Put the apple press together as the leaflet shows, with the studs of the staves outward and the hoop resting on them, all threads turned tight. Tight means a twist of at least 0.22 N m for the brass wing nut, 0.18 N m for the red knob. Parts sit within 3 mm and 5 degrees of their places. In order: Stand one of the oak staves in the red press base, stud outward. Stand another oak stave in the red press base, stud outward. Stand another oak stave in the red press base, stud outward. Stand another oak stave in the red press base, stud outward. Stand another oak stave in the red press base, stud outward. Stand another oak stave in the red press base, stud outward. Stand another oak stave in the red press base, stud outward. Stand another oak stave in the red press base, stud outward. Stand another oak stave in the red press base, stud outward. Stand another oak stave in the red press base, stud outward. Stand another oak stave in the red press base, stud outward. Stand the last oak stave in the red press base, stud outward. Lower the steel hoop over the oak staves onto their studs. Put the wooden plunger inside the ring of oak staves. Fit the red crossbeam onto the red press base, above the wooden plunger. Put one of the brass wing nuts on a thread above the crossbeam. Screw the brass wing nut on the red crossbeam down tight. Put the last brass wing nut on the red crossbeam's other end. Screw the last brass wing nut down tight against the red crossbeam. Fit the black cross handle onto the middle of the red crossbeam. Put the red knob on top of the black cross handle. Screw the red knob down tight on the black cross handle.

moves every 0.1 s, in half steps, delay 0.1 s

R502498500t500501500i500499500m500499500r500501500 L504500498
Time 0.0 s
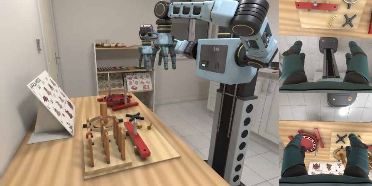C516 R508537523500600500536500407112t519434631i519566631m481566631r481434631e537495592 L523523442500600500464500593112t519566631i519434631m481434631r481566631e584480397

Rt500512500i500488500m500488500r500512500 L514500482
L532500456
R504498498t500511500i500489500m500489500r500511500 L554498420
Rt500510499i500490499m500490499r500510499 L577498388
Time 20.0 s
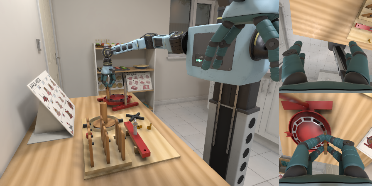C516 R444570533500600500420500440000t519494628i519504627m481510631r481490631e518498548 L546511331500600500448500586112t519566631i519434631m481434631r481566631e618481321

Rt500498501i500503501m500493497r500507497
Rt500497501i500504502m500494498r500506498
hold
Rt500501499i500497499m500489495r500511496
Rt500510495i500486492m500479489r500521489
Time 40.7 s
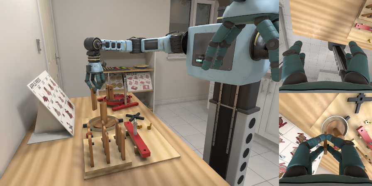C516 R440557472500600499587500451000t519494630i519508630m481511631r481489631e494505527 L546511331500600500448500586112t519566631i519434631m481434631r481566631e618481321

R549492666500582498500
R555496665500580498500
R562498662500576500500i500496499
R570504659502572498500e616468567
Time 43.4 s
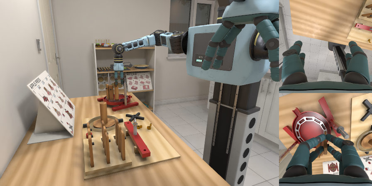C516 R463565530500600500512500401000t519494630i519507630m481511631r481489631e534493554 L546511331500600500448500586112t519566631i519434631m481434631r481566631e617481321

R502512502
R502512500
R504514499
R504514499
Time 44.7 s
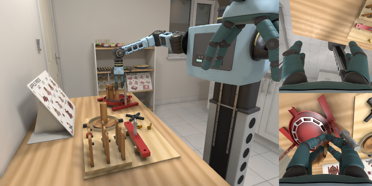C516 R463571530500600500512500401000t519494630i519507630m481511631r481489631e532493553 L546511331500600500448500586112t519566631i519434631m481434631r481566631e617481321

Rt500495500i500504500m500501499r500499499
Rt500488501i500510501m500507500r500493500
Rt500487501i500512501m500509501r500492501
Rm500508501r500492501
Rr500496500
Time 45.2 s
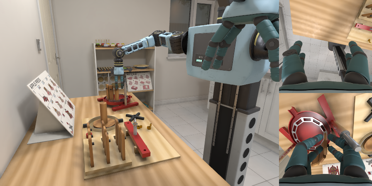C516 R463571530500600500512500401014t519485631i519515631m481516631r481484631e532493553 L546511331500600500448500586112t519566631i519434631m481434631r481566631e617481321

Rm500502500
hold
hold
hold
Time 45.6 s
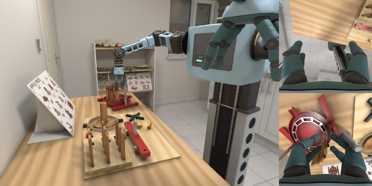C516 R463571530500600500512500401024t519480631i519520631m481520631r481480631e532493553 L546511331500600500448500586112t519566631i519434631m481434631r481566631e617481321

R502496500
hold
R502480498
R499452494500498502500e509504503
R491436467500488502500
R477436421499472504500
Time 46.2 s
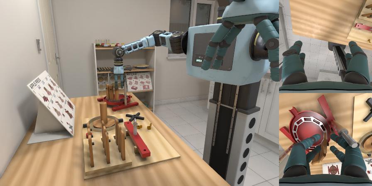C516 R463568530500600500512500401024t519480631i519520631m481520631r481480631e533493554 L546511331500600500448500586112t519566631i519434631m481434631r481566631e617481321

R468450375497454507500
R463464346497442509500
R469476331496432511500
R478484325494426511500
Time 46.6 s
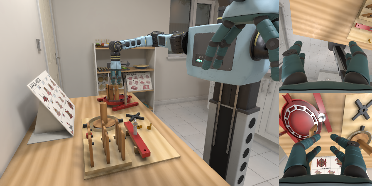C516 R458560515497600499531500405024t519480631i519520631m481520631r481480631e526495552 L546511331500600500448500586112t519566631i519434631m481434631r481566631e617481321

R486488324492422511500
R494492325490418512500
R502496323487414510500
R511498324485412510500
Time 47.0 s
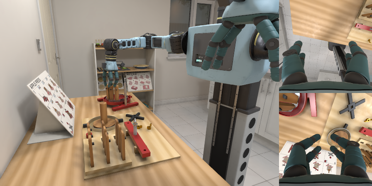C516 R455558487493600494567500426024t519480631i519520631m481520631r481480631e513499545 L546511331500600500448500586112t519566631i519434631m481434631r481566631e618481321

R518502323485412508500
R527504324485414506500e422524417
R535508326485416504500
R541508327484418503500
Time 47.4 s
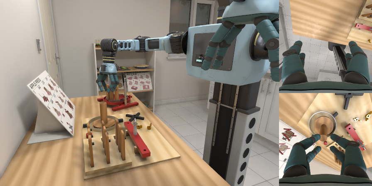C516 R456558459494598484593500464024t519480631i519520631m481520631r481480631e500504534 L546511331500600500448500586112t519566631i519434631m481434631r481566631e618481321

R550514330484422503500
R558518333486426500500
R561530349488436500500
R560544369490446500500
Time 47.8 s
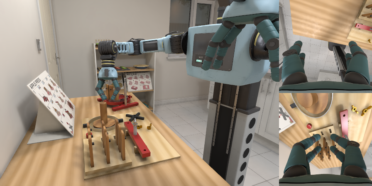C516 R463560432502597476600499507024t519480631i519520631m481520631r481480631e489508517 L546511331500600500448500586112t519566631i519434631m481434631r481566631e618481321

R550546405492462499500
R532532444
hold
hold
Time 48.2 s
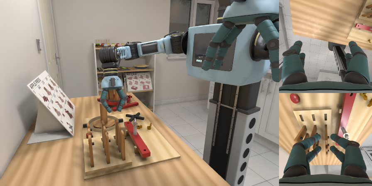C516 R471566414509596473595499531024t519480631i519520631m481520631r481480631e485513504 L546511331500600500448500586112t519566631i519434631m481434631r481566631e618481321

hold
R502500502498500500500
hold
hold
R502526502
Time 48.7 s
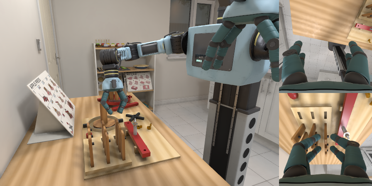C516 R472567413510596472595500532024t519480631i519520631m481520631r481480631e485513503 L546511331500600500448500586112t519566631i519434631m481434631r481566631e618481321

R502548502
R502560502
R502554502t500506500i500494500m500494500r500504500
R502536502
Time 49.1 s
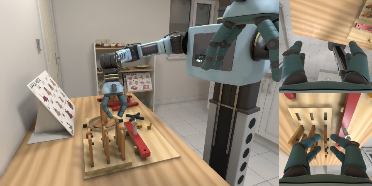C516 R472572413510595472595500532024t519480631i519520631m481520631r481480631e485515503 L546511331500600500448500586112t519566631i519434631m481434631r481566631e618481321

Rt500506500i500494500r500504500
R502506502t500506500i500494500m500494500r500504501
Rt500506500i500494500m500494500r500504500
Rt500506500i500494500m500494500r500505500
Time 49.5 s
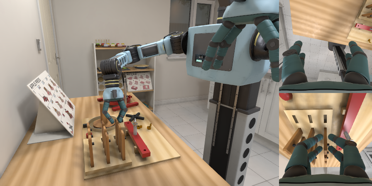C516 R472577413510596472595500532010t519487631i519514631m481514631r481484631e486517503 L546511331500600500448500586112t519566631i519434631m481434631r481566631e618481321

Rt500506500i500494500m500494500r500506500
Ri500494500m500499500r500501500
Rt500504498i500494497m500492497r500507497
Rt500509494i500485491m500483491r500517492
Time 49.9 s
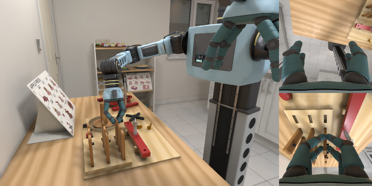C516 R472577413510595472595500532000t519494632i519508632m481510632r481487632e486517503 L546511331500600500448500586112t519566631i519434631m481434631r481566631e618481321

Rt500504497i500493496m500491496r500509496
R500494500t500501499i500497498m500495497r500505498
R500484502i500498499m500495498
R501458504t500501499r500505498
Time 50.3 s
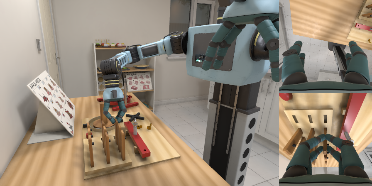C516 R472577413510596472595500532000t519494630i519506630m481510631r481488631e486517503 L546511331500600500448500586112t519566631i519434631m481434631r481566631e618481321

R503428516500502500500
R502402548500510500500
R502386587500520500500
R501382619500530500500
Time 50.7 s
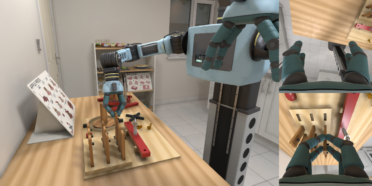C516 R472568415509595472595500531000t519493630i519507630m481510631r481487631e486514505 L546511331500600500448500586112t519566631i519434631m481434631r481566631e618481321

R502384639500536498500
R503392649502538498500
R504396653502542498500
R504400655502544498500t500502500
